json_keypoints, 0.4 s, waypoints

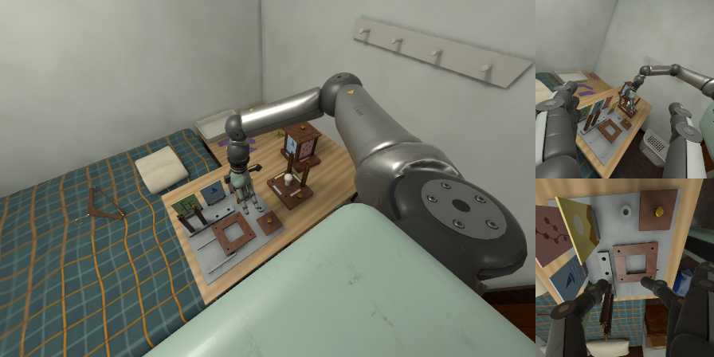R 508 -173 233, -2 14 -99, -100 -1 2, 46, tips 0 -33 145, 23 99 132, 0 31 146, -23 98 133. L 374 317 579, 51 -85 -9, -78 -51 38, 126, tips 0 76 145, 23 -74 147, 0 -74 147, -23 -74 147. Base. Head -35 53. Camera 115 -42 869, 49 -34 -80, -57 -82 0
{"right": {"points": [510.5, -189.3, 352.2, 541.1, -172.2, 232.8, 475.1, -173.0, 234.0], "thumb": [0.0, -32.6, 144.7], "index": [23.0, 99.1, 132.3], "middle": [0.0, 31.2, 146.5], "ring": [-23.0, 98.4, 132.9]}, "left": {"points": [312.0, 419.8, 589.9, 316.9, 280.4, 606.6, 430.3, 354.4, 551.7], "thumb": [0.0, 75.7, 144.9], "index": [23.0, -74.1, 146.5], "middle": [0.0, -74.1, 146.5], "ring": [-23.0, -74.1, 146.5]}, "base": [0.0, 0.0, 0.000], "head": [-0.609, 0.926]}

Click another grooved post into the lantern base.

{"right": {"points": [569.7, -47.2, 355.0, 602.3, -23.5, 237.2, 535.7, -24.3, 237.4], "thumb": [0.0, -33.2, 144.9], "index": [23.0, 102.6, 129.0], "middle": [0.0, 31.8, 146.6], "ring": [-23.0, 102.5, 128.9]}, "left": {"points": [312.1, 420.8, 589.5, 317.1, 281.4, 606.1, 430.5, 355.4, 551.3]}, "base": [0.1, 0.1, 0.000], "head": [-0.607, 0.925]}
